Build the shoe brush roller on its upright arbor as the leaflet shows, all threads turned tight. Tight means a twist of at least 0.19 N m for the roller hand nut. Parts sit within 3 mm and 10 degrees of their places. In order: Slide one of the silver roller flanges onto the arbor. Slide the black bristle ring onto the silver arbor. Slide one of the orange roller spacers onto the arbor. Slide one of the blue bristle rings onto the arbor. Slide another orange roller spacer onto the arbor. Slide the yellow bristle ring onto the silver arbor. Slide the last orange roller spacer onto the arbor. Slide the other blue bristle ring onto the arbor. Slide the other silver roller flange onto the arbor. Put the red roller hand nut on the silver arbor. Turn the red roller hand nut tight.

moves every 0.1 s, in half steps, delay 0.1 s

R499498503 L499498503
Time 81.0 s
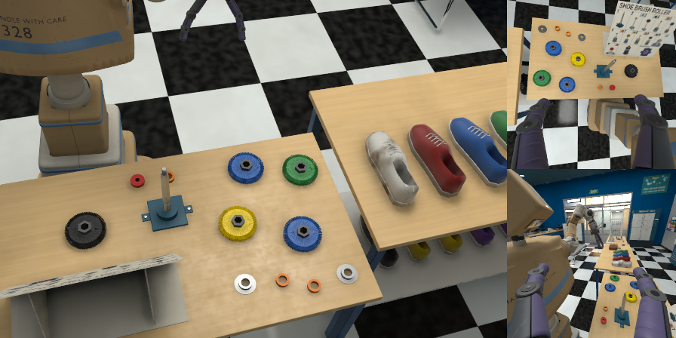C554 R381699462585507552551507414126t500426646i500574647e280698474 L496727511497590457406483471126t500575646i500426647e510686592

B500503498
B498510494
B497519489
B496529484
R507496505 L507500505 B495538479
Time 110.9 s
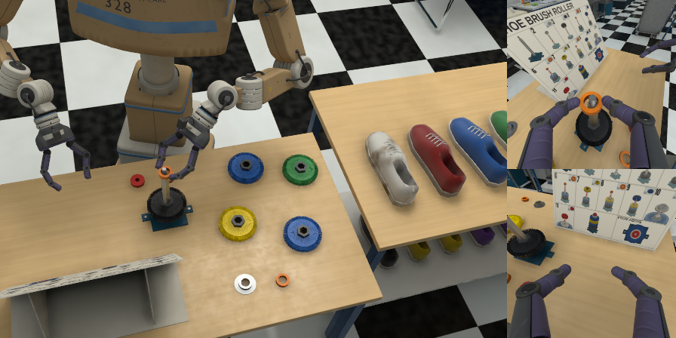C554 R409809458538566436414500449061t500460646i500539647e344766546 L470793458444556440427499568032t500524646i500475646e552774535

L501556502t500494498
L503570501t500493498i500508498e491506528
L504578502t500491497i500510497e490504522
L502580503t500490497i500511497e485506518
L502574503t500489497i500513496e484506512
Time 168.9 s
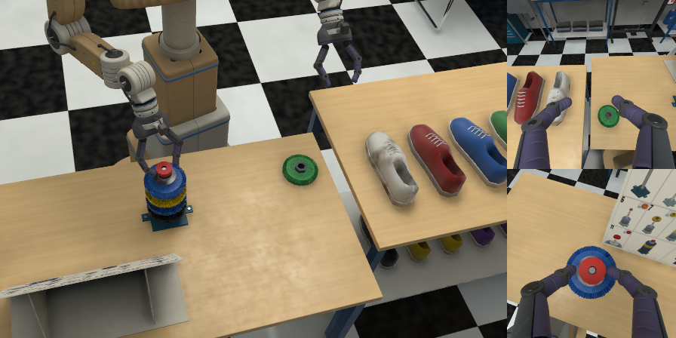C554 R469789458525588459414500448046t500468646i500531646e406748529 L581759513523567429405500469061t500539646i500462647e562743610

R501494497532518519500
R500494496532518516500
R501496497532516516500
R501496497534516515500
R500496496530508513500
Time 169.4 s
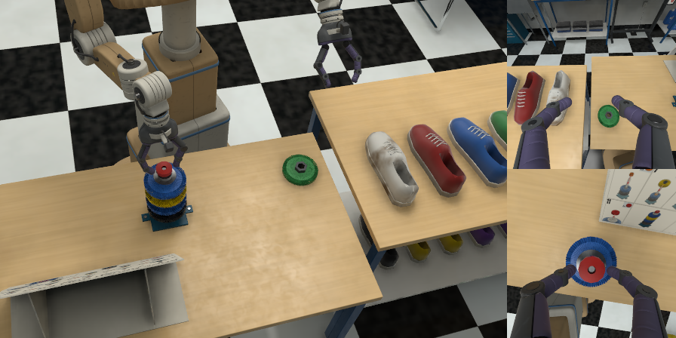C554 R469789458506599485408500462047t500468646i500532646e423745518 L581759513523567429405500469061t500539646i500462647e562743610

R500496500517464509500
R498496501505416504500
R497496502500394500500
R497498502500390500500
R498498501500392500500
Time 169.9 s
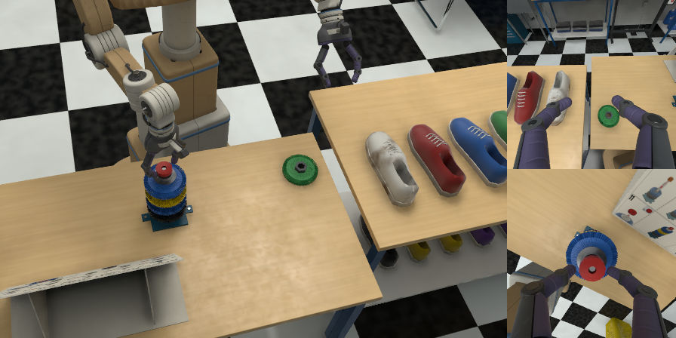C554 R469788457500600500435500424047t500468646i500532646e431742513 L581759513523567429405500469061t500539646i500462647e562743610

R497498499500390500500
R498498501500390500500
R498498501500390500500
R498498501500390500500e523488492
R497498502500390500500
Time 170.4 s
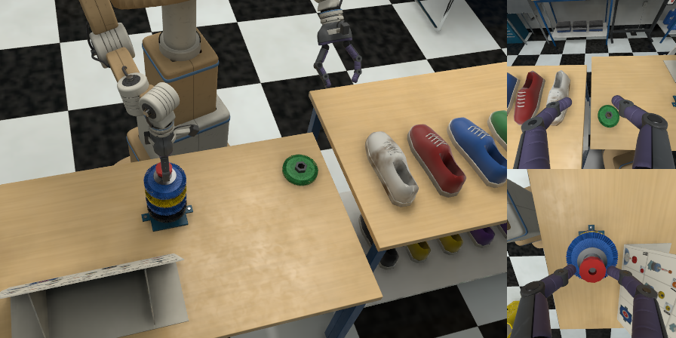C554 R469788457500600500530500405047t500468646i500532646e435741513 L581759513523567429405500469061t500539646i500462647e562743610

R498496501500390500500
R498496501501390502500
R498498501501392502500
R497498502500390500500
R497496502502388499500e508492491
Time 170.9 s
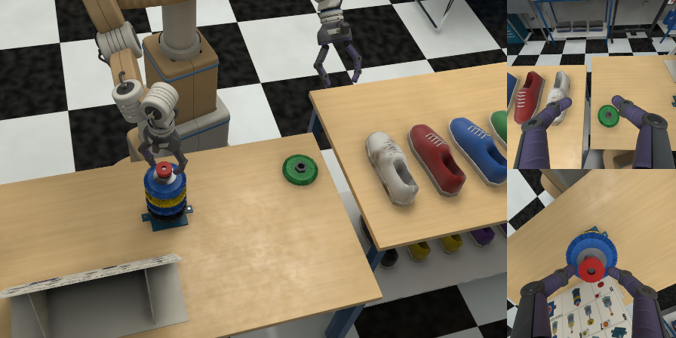C554 R469789457500600500597500476047t500468646i500532646e440738511 L581759513523567429405500469061t500539646i500462647e562743610

R498496501500392500500
R498498501500390500500e499498494
R498498501500390500500e495502496
R497498502500392500500e498500497
R497496502500392500500e498498497
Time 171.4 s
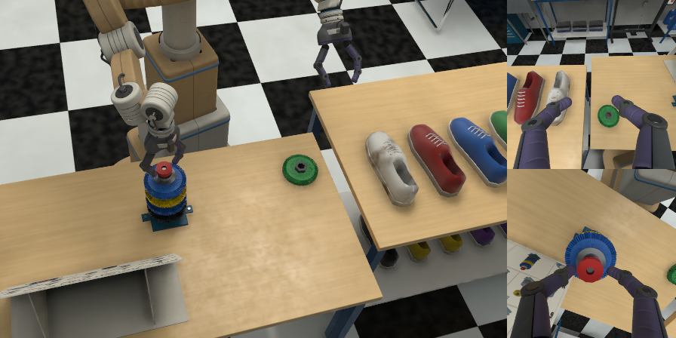C554 R469789457500600500570500572047t500468646i500532646e441737510 L581759513523567429405500469061t500539646i500462647e562743610

R497496502500390500500
R497498502498388501500e498500497
R498498501500392500500e495502499
R498496501500398500500
R498496501499434498500
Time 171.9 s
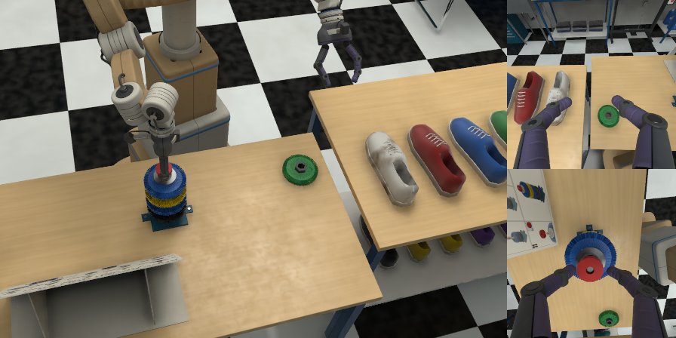C554 R469789457499600500476499597047t500468646i500532646e441737510 L581759513523567429405500469061t500539646i500462647e562743610

R497498502499476498500e496502498
R497498502500496500500
hold
Rt500504500i500495500
R497498499
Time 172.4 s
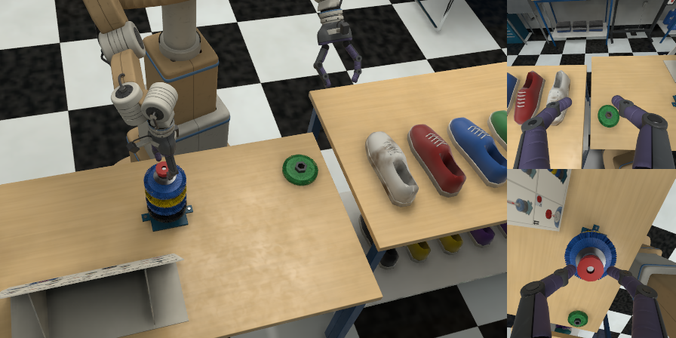C554 R469788457500600500449500586047t500468646i500532646e441737510 L581759513523567429405500469061t500539646i500462647e562743610

R497500499t500504500i500495500
Rt500504500i500495500
Rt500500501i500499500
Rt500506499i500490498
R497498502500508500500t500512496i500481494
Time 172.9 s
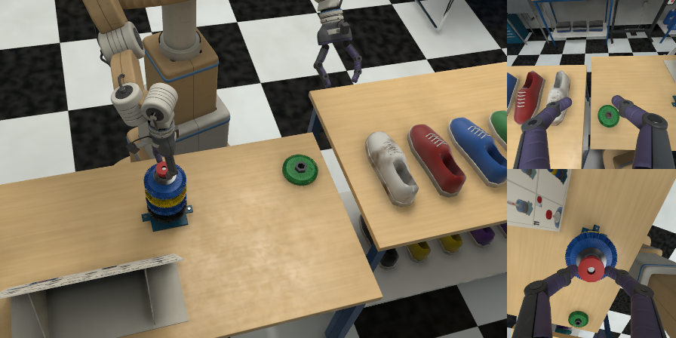C554 R469789457500600500449500586038t500472646i500527647e441737510 L581759513523567429405500469061t500539646i500462647e562743610

R498498501500546500500t500517494i500476491
R498498501500586500500
R497496502500604500500t500517495i500475492
R497496502499606498500
R497498502499608498500
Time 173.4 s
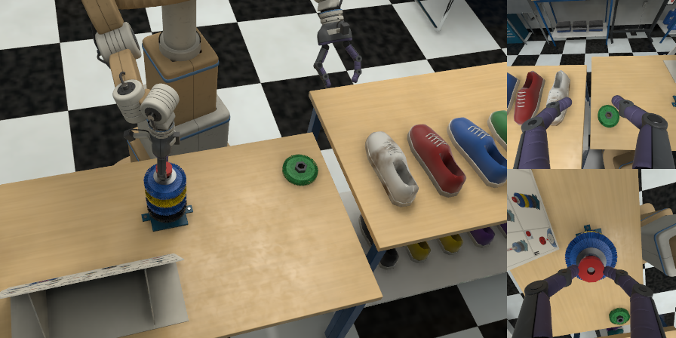C554 R469789457500600501509500600035t500473646i500525646e439739511 L581759513523567429405500469061t500539646i500462647e562743610

R497498502500610500500
R497498502500606500500
R497498502500606500500
R497498502500608500500
R497498502500608500500
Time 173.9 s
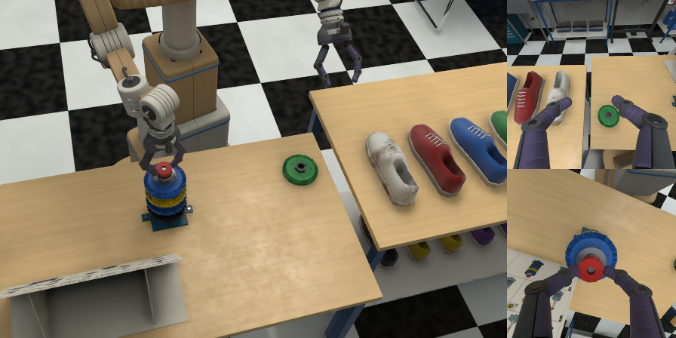C554 R469789457500600500590500544035t500473646i500525647e434741513 L581759513523567429405500469061t500539646i500462647e562743610

R497498502500606500500
R498498504500608500500
R498498504500610500500
R498498504500606500500
R498498504500610500500
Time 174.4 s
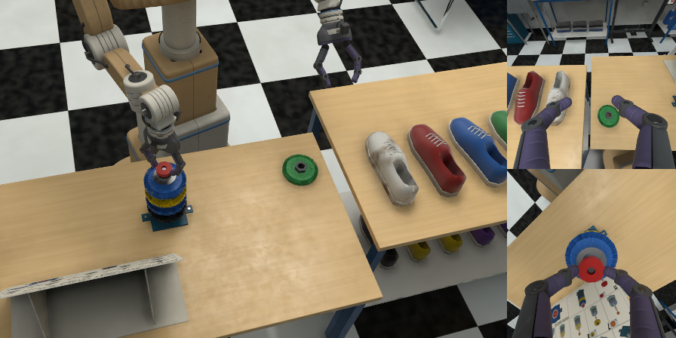C554 R469789457500600500585500448035t500474646i500525647e431742512 L581759513523567429405500469061t500539646i500462647e562743610

R498498504500608500500
R498498504500610500500
R499498503502606499500
R499498503502608499500
R499498503500608500500
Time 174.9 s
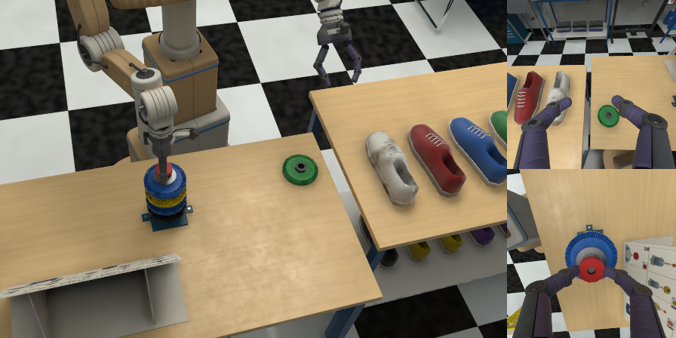C554 R469789457501600500501500400035t500474646i500525647e428742510 L581759513523567429405500469061t500539646i500462647e562743610

R499498503501608502500
R499498503500610500500
R499498503500608500500
R499498503500608500500
R499498503500608500500
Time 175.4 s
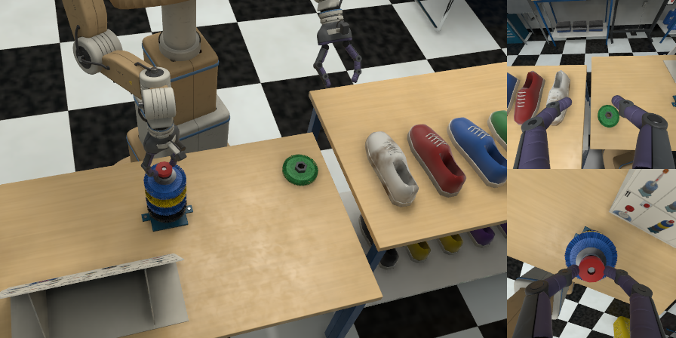C554 R469789457500600500416500446035t500474646i500525647e427741507 L581759513523567429405500469061t500539646i500462647e562743610

R498498501500610500500
R498498501500608500500
R498496501500606500500
R498498501500606500500
R498498501500608500500
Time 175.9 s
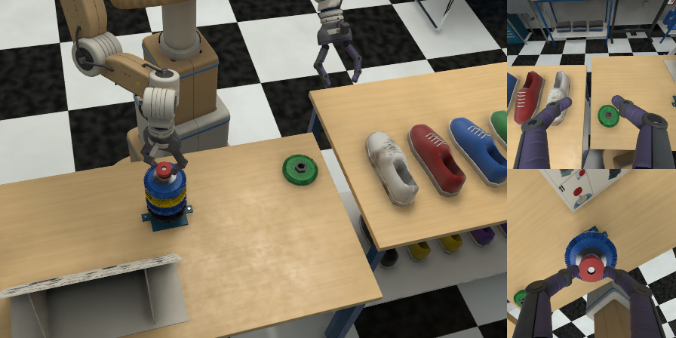C554 R469789457499600500410500543035t500474646i500525647e428738502 L581759513523567429405500469061t500539646i500462647e562743610

R497496502500608500500e506494494
R498498501500600500500
R497498502499562498500e504500502
R497496502499522498500
hold
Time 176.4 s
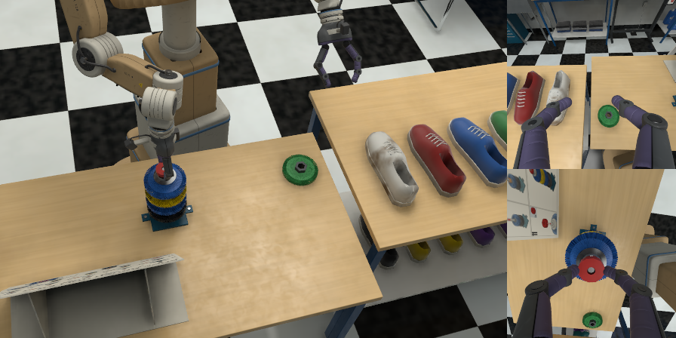C554 R469789457500600500466500594035t500473646i500525647e428736500 L581759513523567429405500469061t500539646i500462647e562743610

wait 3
R496496500500500500500
hold
hold
Rt500513496i500481493
R496494500t500504499i500493498
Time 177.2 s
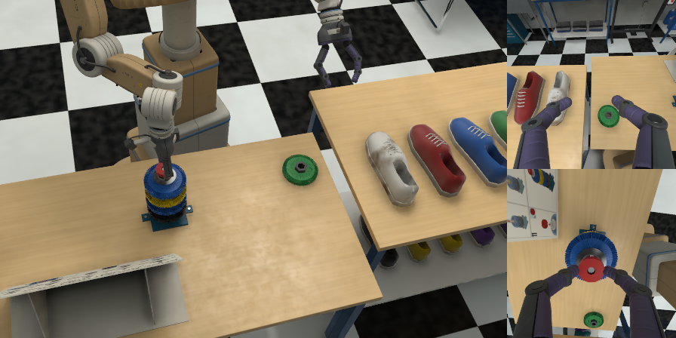C554 R469789457500600500467500594035t500473646i500525647e428737500 L581759513523567429405500469061t500539646i500462647e562743610

Rt500499500i500501500
R496494500500492500500t500497500i500503500
R496496500500456500500t500495500i500505500
R497496502500416500500t500494500i500506500
R499498503500396500500t500498500i500504500
R498498504499390498500
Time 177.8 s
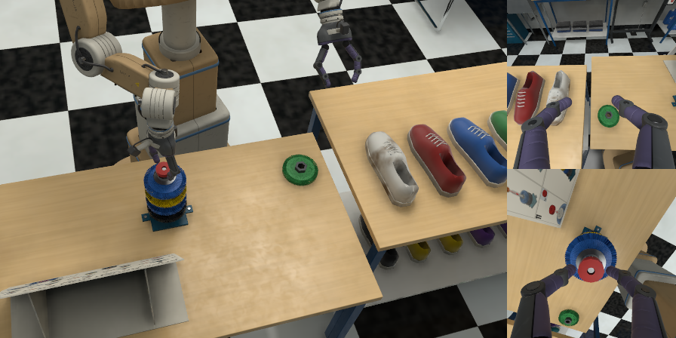C554 R469789457499600500431499572048t500467646i500531647e428737501 L581759513523567429405500469061t500539646i500462647e562743610

R498498501499392498500
R498498501499394498500
R498498504500394500500
R497496502500392500500
R498496501499392498500
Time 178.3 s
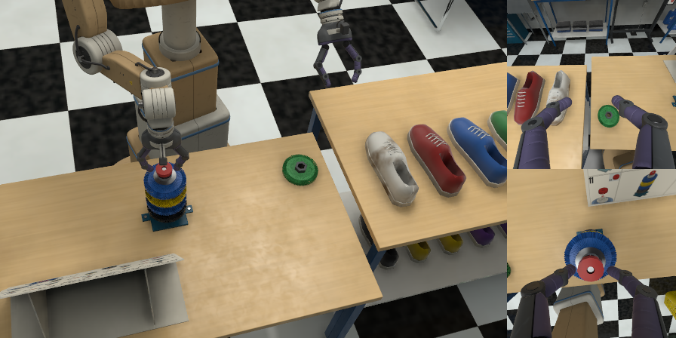C554 R469789457499600500402499479048t500467646i500532647e427740506 L581759513523567429405500469061t500539646i500462647e562743610

R498498501499394498500
R497498502500394500500
R498498501500390500500
R499498503500394500500
R498498501500392500500
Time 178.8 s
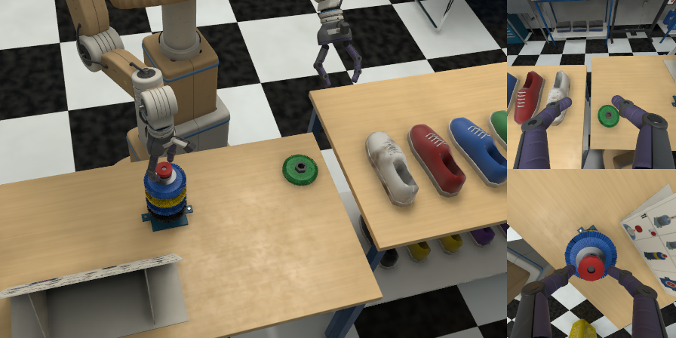C554 R469789457500600500466500406048t500467646i500532647e428741510 L581759513523567429405500469061t500539646i500462647e562743610

R498498501502394499500
R498498501502392499500
R497496502499390498500
R497496502499392498500
R497498502500394500500
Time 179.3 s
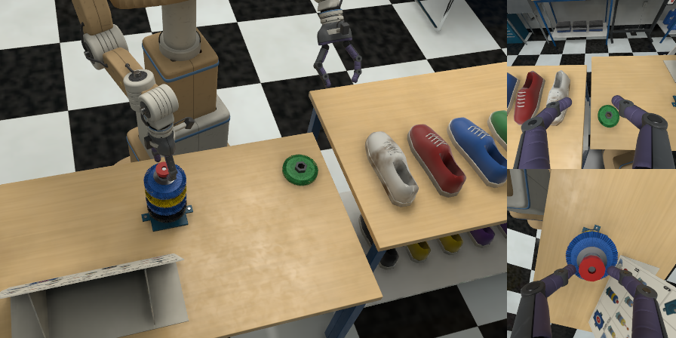C554 R469789457500600500562500421048t500467646i500532647e430742512 L581759513523567429405500469061t500539646i500462647e562743610

R498498501500394500500
R498498501500392500500
R498498501500394500500
R498496501500392500500
R498496501500394500500
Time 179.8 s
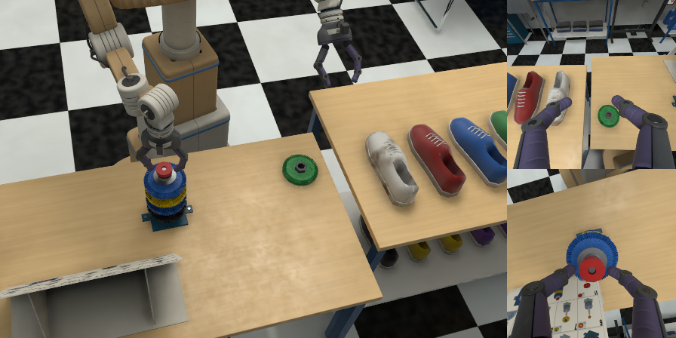C554 R469789457500600500599500510048t500467646i500532647e434741513 L581759513523567429405500469061t500539646i500462647e562743610

R497498502500394500500
R498498501500392500500
R498498501500392500500
R498498501500392500500
R497496502498392501500
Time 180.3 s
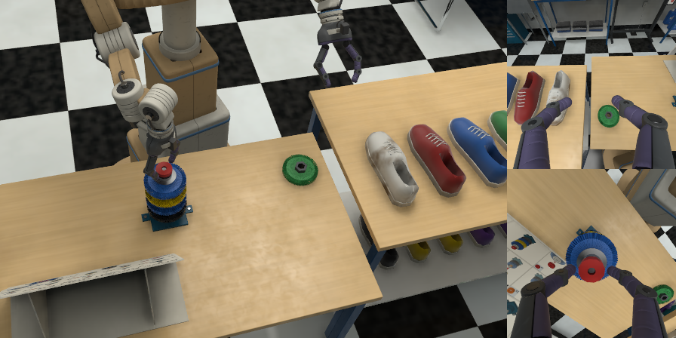C554 R469789457500600500545500590048t500467646i500532647e438739512 L581759513523567429405500469061t500539646i500462647e562743610

R497496502498392501500
R498496501500394500500e510492490
R498498501501400502500
R497498502500438500500e500498496
hold
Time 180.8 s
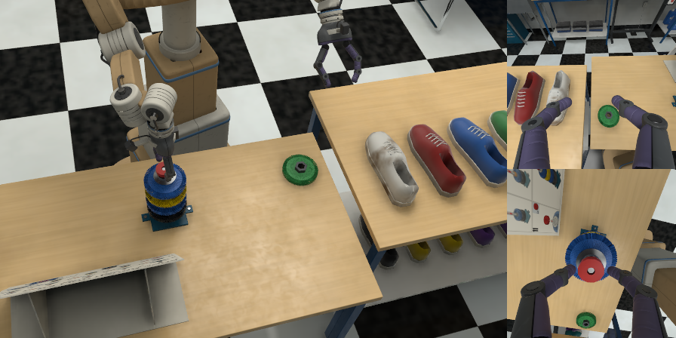C554 R469789457499600500453500588048t500467646i500532647e441737510 L581759513523567429405500469061t500539646i500462647e562743610

R497496502500498500500
hold
R498498501t500505500i500494500
R498500501
R498500501t500505500i500494500
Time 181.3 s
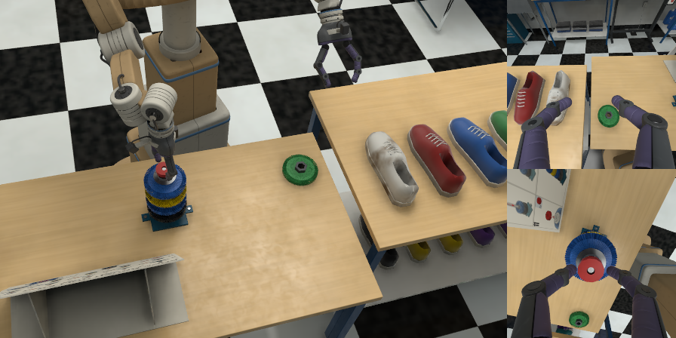C554 R469789457500600500450500586043t500470646i500530647e441737510 L581759513523567429405500469061t500539646i500462647e562743610

Rt500505500i500494500
Rt500501499i500498499
Rt500507498i500489497
R497498502500506500500t500514496i500480493
R497498502500544500500t500518495i500475491
R498498501500586500500
